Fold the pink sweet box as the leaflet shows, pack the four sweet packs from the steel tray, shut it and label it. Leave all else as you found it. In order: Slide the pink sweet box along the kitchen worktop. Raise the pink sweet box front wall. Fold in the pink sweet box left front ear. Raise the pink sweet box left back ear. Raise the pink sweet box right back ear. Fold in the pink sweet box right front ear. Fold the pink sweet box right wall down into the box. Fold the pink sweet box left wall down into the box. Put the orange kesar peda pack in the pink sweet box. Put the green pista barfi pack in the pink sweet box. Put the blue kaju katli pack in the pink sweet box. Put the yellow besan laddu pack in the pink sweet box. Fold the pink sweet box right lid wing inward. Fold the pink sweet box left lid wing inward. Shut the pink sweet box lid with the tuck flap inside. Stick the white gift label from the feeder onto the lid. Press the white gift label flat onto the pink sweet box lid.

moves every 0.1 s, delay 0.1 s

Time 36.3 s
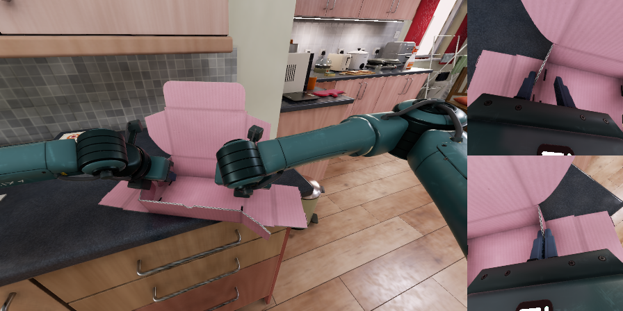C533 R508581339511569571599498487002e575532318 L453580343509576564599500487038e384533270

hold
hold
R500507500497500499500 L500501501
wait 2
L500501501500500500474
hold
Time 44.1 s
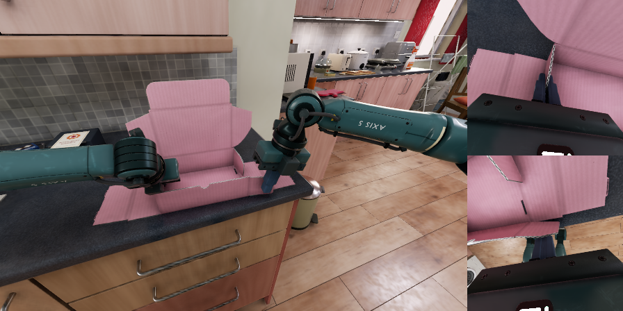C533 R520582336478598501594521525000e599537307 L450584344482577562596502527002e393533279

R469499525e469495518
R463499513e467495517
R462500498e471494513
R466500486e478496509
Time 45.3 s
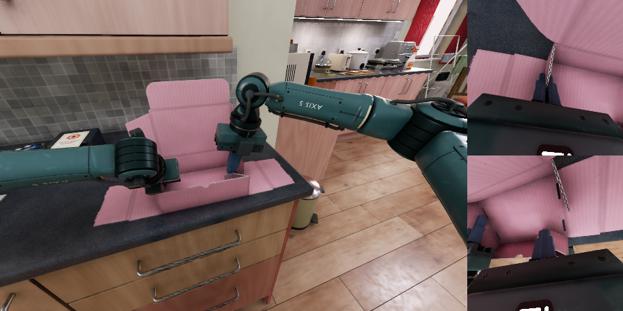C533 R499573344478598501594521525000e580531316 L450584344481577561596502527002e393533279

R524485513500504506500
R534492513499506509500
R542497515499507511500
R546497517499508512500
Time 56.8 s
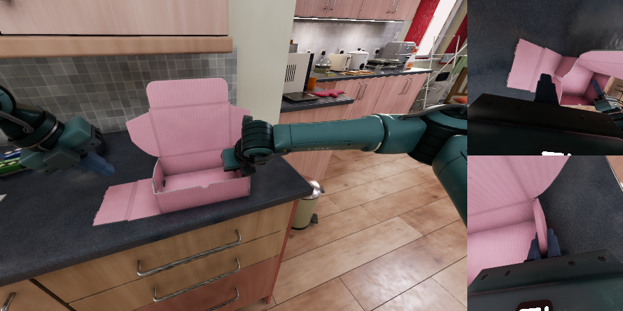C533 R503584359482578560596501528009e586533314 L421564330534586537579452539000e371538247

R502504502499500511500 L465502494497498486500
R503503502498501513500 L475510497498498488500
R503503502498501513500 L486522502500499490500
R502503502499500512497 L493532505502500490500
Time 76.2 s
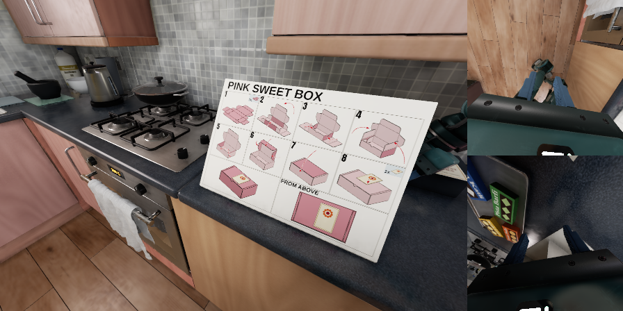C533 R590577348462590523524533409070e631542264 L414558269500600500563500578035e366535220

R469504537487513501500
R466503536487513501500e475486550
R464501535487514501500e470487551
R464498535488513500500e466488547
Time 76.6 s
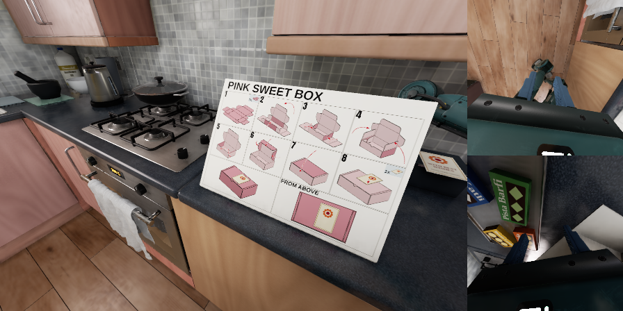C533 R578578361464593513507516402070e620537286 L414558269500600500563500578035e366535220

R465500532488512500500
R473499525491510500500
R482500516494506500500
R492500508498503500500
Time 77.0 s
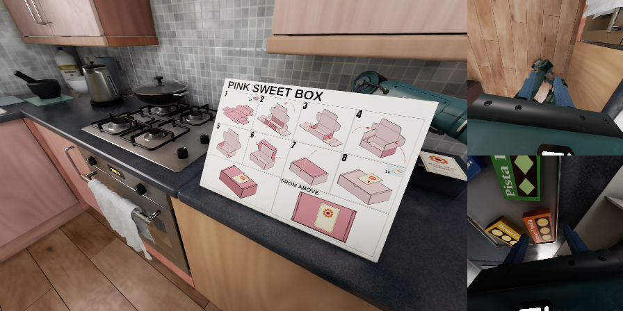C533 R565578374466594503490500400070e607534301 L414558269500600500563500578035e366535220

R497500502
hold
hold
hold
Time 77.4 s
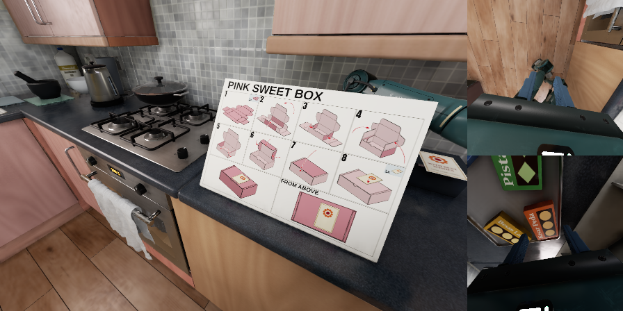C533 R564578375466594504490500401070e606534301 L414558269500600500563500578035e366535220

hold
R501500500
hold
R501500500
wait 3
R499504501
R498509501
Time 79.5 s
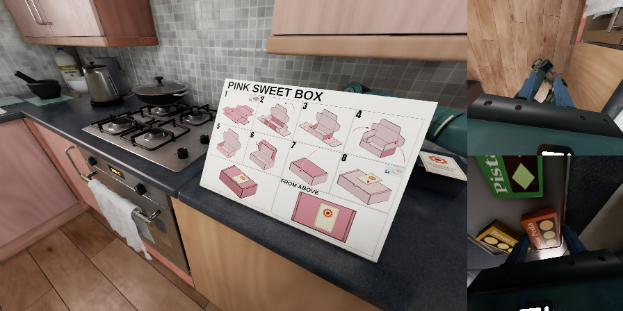C533 R563585375466594503489499401062e606537302 L414558269500600500563500578035e366535220

R500502501501500499497
hold
R500501501500500500497
hold
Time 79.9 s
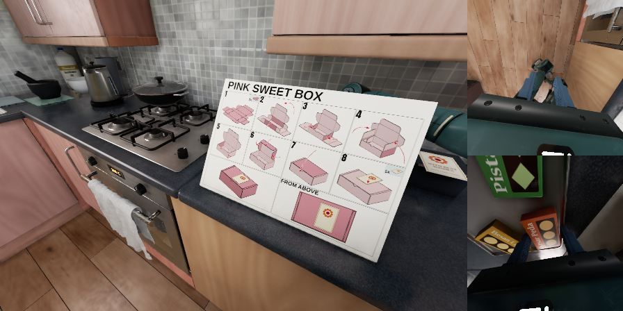C533 R563585375466594503490499401057e606537302 L414558269500600500563500578035e366535220

R500502501500500500497
R500501501501500500500
R500501501501500500497
hold
hold
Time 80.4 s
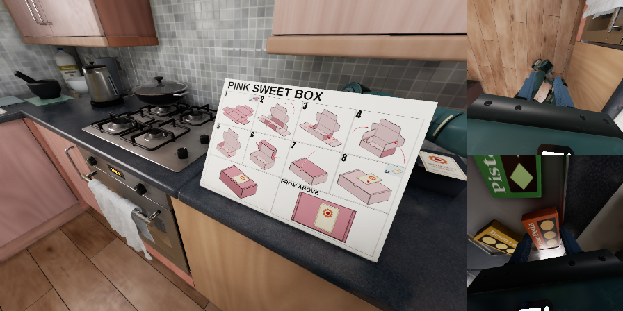C533 R563585375466594503490499401055e606537302 L414558269500600500563500578035e366535220

hold
R500493501
R500484500
R502478497501501500500
R505479491500504500500
R513487481500508501500
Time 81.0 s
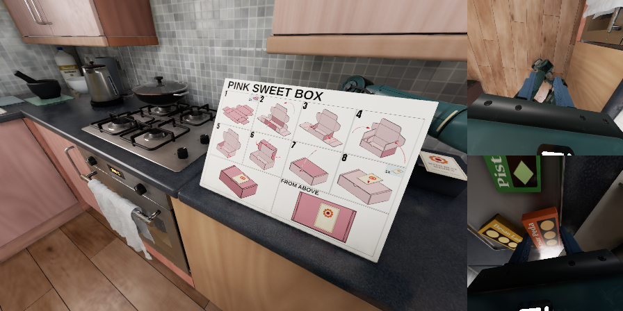C533 R564578373466594504487500401055e608534300 L414558269500600500563500578035e366535220

R519494470500512502500
R526498461500516503497
R529499456500518503500
R530500454499518503500
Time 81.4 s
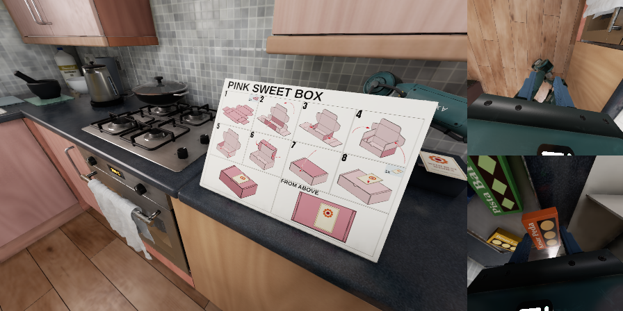C533 R574576358465593512466500406055e622537283 L414558269500600500563500578035e366535220

R530500454499518502500
R531499454499519502500
R531498454499519502500
R531497454499518502500
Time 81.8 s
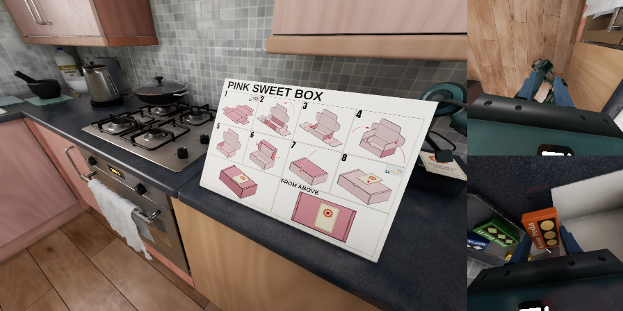C533 R586576341466592520444498417055e632543258 L414558269500600500563500578035e366535220

R531497454500517502500e505519443
R532497454500518502500e500522445
R532496454499518502500
R533495454499518501500
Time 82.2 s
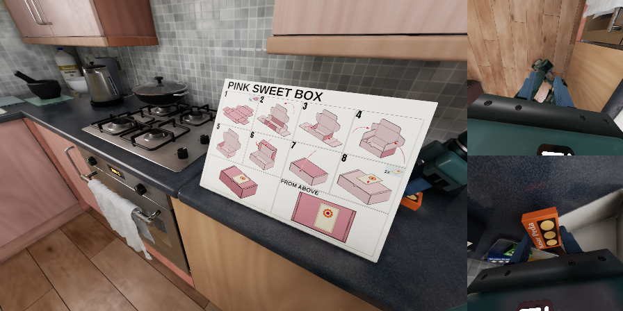C533 R599575322470591529424496435055e633551234 L414558269500600500563500578035e366535220

R532494454499517501500
R533494454499517501500e485516456
R533493455499516500500e483516460
R533491455499516500500e482513464
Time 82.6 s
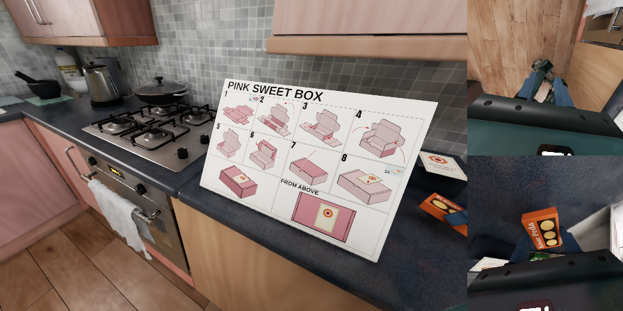C533 R614572300479591536409495459055e626558214 L414558269500600500563500578035e366535220

R533489455500516500500e481508467
R533487455500516499500e481507469
R534486455500516499500e482504474
R535485456500515499500
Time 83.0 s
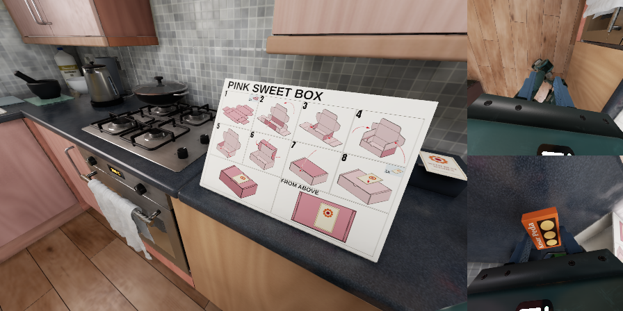C533 R628567281488591540402496482055e618562200 L414558269500600500563500578035e366535220

R536485458499515499500
R539487460498515500500
R542489462497515501500e495492491
R544492464497515501500
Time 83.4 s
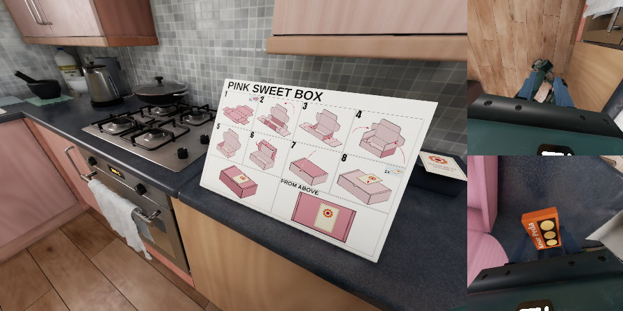C533 R644561263497592540400495504055e614559193 L414558269500600500563500578035e366535220

R545495465497516501500
R546498465496516500500
R547500465496517499500
R548503466497517499500
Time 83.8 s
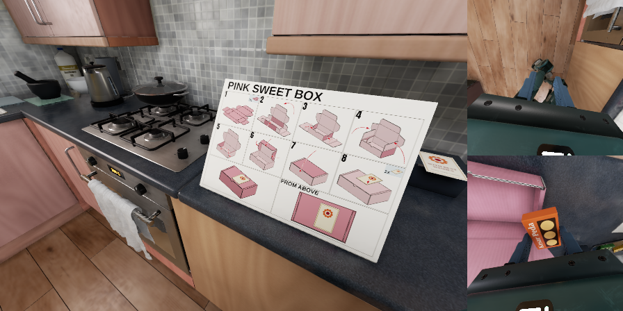C533 R661560250504593536403495525055e613553191 L414558269500600500563500578035e366535220

R548506466498517498500e504490502
R547509467498517498500e503494503
R544511470498517497500e504495504
R534510477499513497500
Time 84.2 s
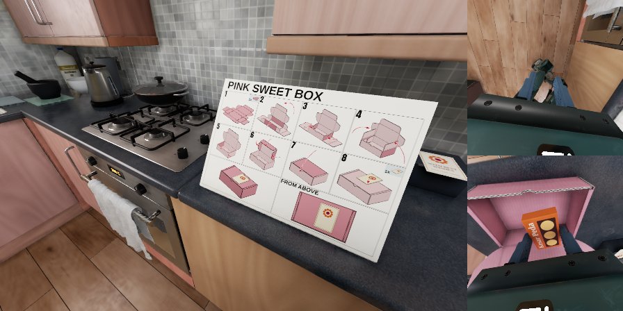C533 R683563234516594530414498551055e614550192 L414558269500600500563500578035e366535220

R523507485499508498500
R512503493499504499500
hold
R501500501
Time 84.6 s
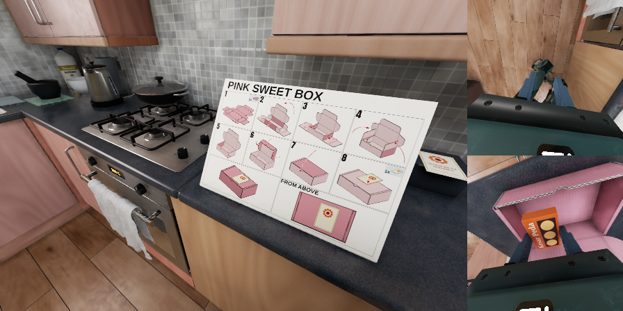C533 R689565230519594528418500558055e615549193 L414558269500600500563500578035e366535220

hold
hold
hold
R501508502
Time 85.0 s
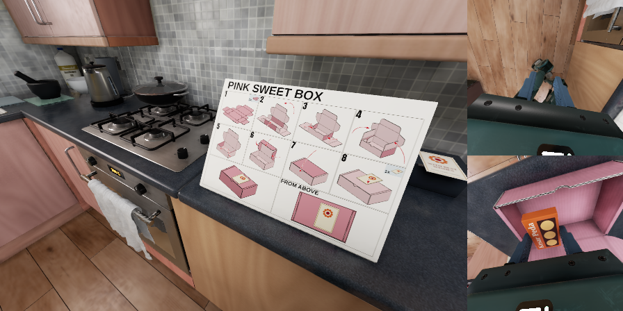C533 R689565230520594528418500558055e615549193 L414558269500600500563500578035e366535220

R503517504
R505531507
R506539508
R505536507
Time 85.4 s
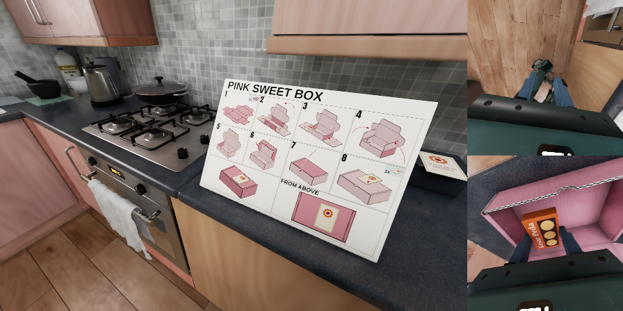C533 R691577233520594528418500558055e615555194 L414558269500600500563500578035e366535220

R503526504e500516504
R501518502
R500513501500500500510
R500507500
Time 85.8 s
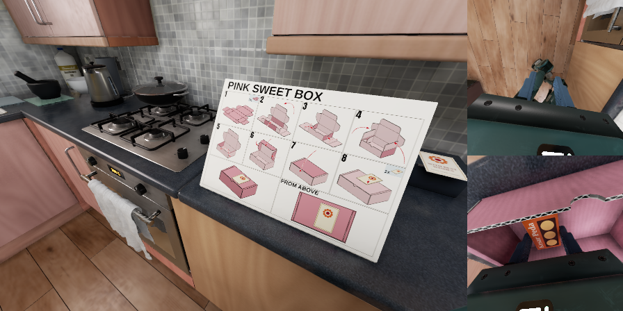C533 R692586234520594528418500558064e614560194 L414558269500600500563500578035e366535220

hold
hold
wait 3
R500492500
R499482499
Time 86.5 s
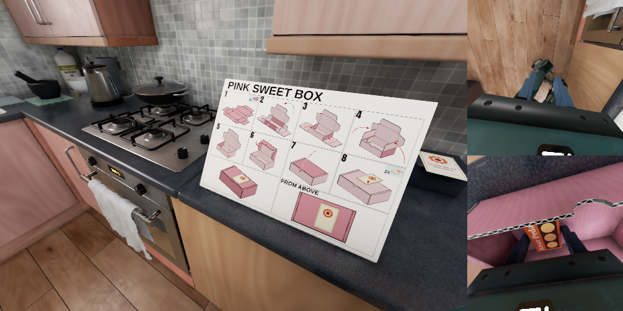C533 R692585234520594528418500558065e614559194 L414558269500600500563500578035e366535220

R497469496
R494459492
R491458487
R489463485500500500505e497485494
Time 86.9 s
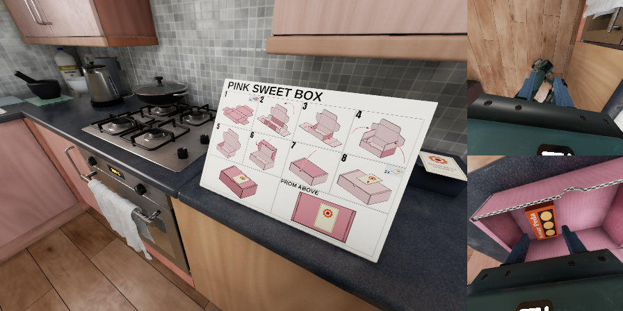C533 R690572232520594528418500557065e615551193 L414558269500600500563500578035e366535220

R488470490501499501500
R487477500502497502500
R485479516504493504500
R481478531506490505500
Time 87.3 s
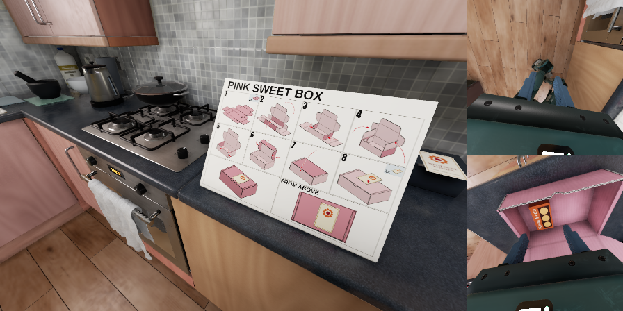C533 R684559231516594531416496554070e615547192 L414558269500600500563500578035e366535220

R476479541506487504500
R470483543505486502500
R465488542504486500500e505509507
R461493540503485498500e503513505
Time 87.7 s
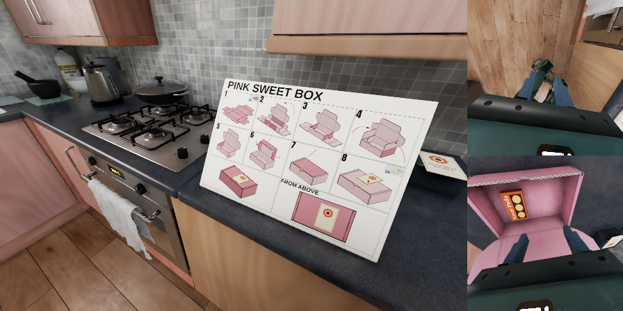C533 R671551248506591540407490536070e617547195 L414558269500600500563500578035e366535220

R458498537502485495500e500515502
R456502534500486494500e499513501
R455506531498486493500e498513500
R455509529497486492500e499512501
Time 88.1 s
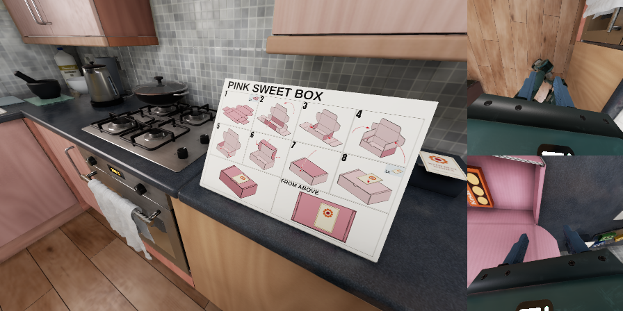C533 R655551261505591541402497518070e617553196 L414558269500600500563500578035e366535220

R456511531498486493500
R458513534500485496500
R461515538502484499500
R464517541503484501500
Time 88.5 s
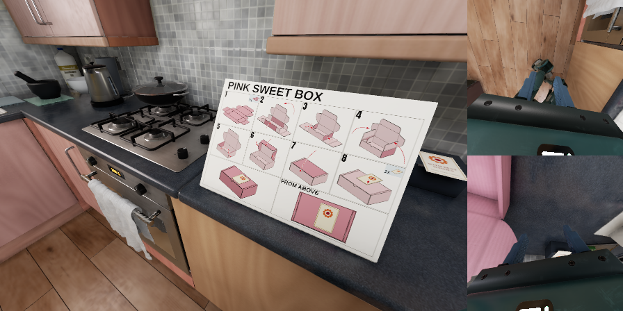C533 R635557277503591541400506494070e619556199 L414558269500600500563500578035e366535220

R467517544504484502500e512508521
R470516545505483503500e513507525
R472515546504483503500e514503527
R473514548504483502500e515497530
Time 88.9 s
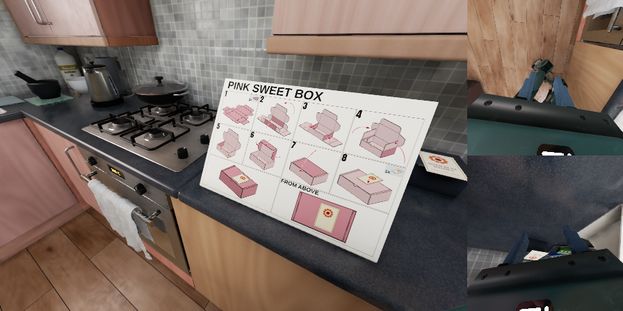C533 R622564296489589545405503470070e624558209 L414558269500600500563500578035e366535220

R474513548503483502500e516494534
R476512549503483501500e515491537
R479511549502483501500e514488541
R481511550502482500500e512485545
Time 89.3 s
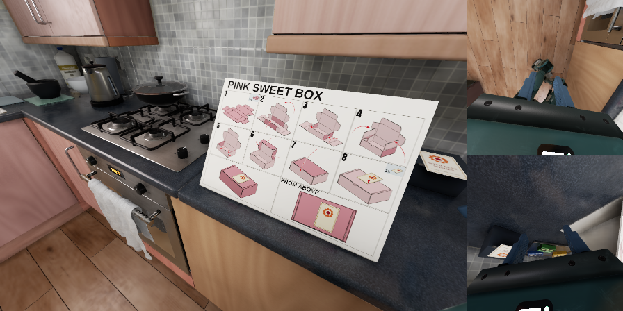C533 R611570316476587543415503447070e631554225 L414558269500600500563499578035e366535220

R482511551501482500500e510483548
R484509551500482499500e506483553
R486508551499482499500
R487506552500482499500
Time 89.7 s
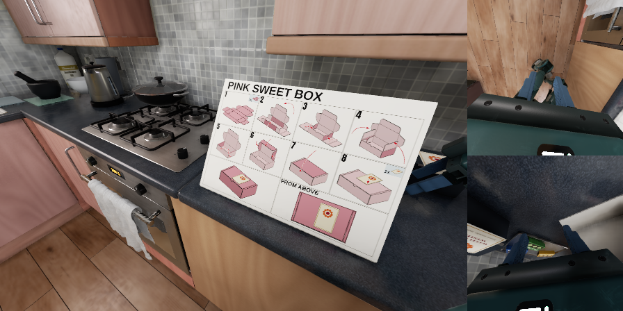C533 R604574338466587535433503426070e633547247 L414559269500600500563500578035e366535220

R489507552499482499500
R491506552498482498500
R492505552498483498500
R493505549498484498500
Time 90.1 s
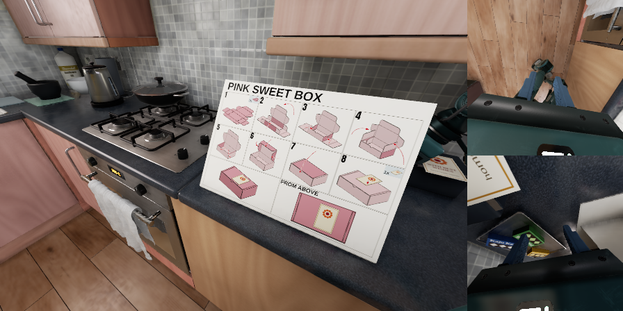C533 R599577360459589522455501411070e627539273 L414559269500600500563500578035e366535220

R495504537498487498500
R497502524499491498500
R499500511
R500500504
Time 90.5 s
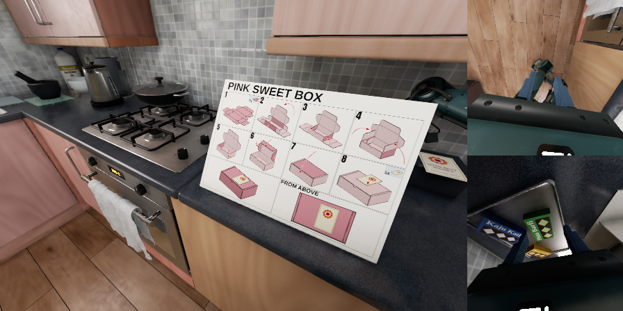C533 R598578371459590514467500405070e619536288 L414559269500600500563500578035e366535220

hold
hold
R500505501500501500497
R499509502
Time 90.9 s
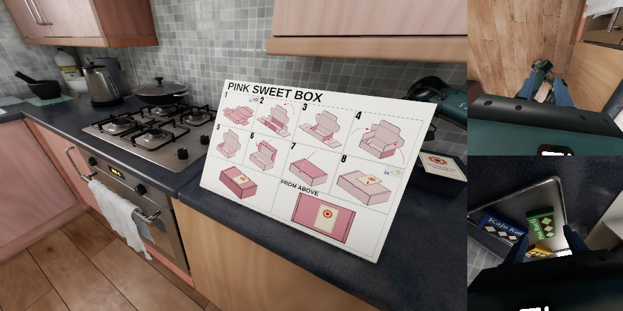C533 R598579371459590515467500406067e619537288 L414559269500600500563500578035e366535220

R499513502500501500500
R499515501500501500500
R500514500
R500511500
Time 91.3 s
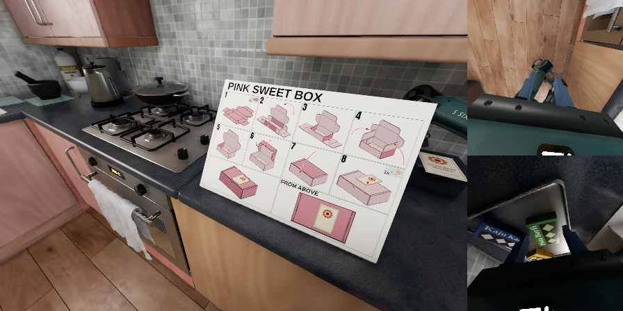C533 R597585372459590515466500406067e619538288 L414559269500600500563500578035e366535220

R500506500
hold
hold
R500500500500500500497
hold
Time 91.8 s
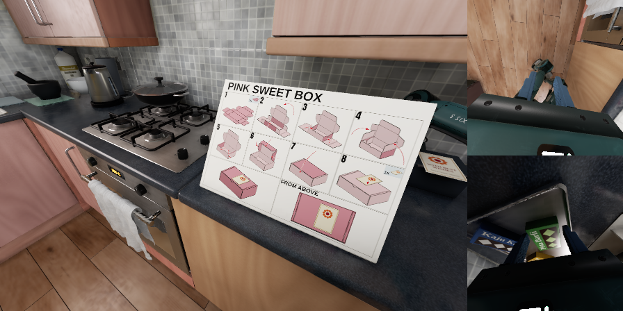C533 R597586372459590515466500406064e619539288 L414559269500600500563500578035e366535220

R500500500500500500497
R500500500500500500497
R500500500500500500497
R500500500500500500497
